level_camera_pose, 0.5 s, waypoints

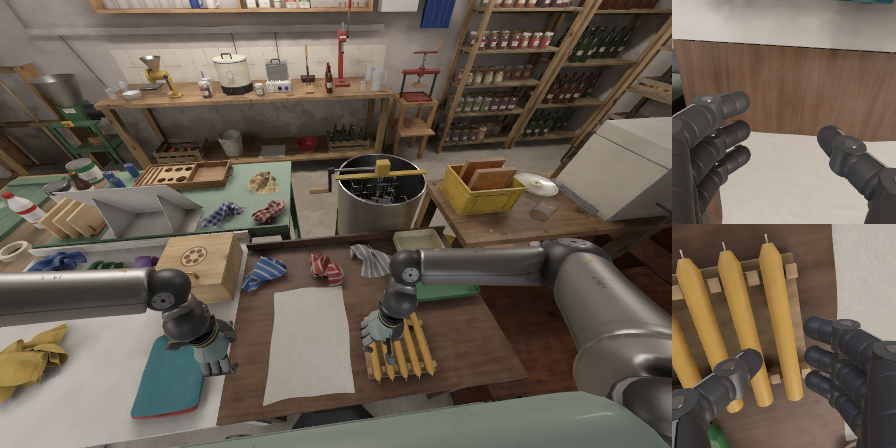R 122 707 202, -8 99 -8, -100 -8 0, 30, tips 0 -25 145, 23 23 146, 0 23 146, -23 23 146. L -292 682 166, 0 100 0, -10 0 99, 49, tips 0 34 145, 23 -33 147, 0 -33 147, -23 -33 147. Base. Camera 815, 0 73 69, 100 0 0
R531677300492599492400492500030t500500500i500500500m500500500r500500500 L427670291500600500490500599049t500500500i500500500m500500500r500500500 B500500500

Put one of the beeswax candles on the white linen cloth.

R530678302501600499401500488031 L427670292500600500490500599050
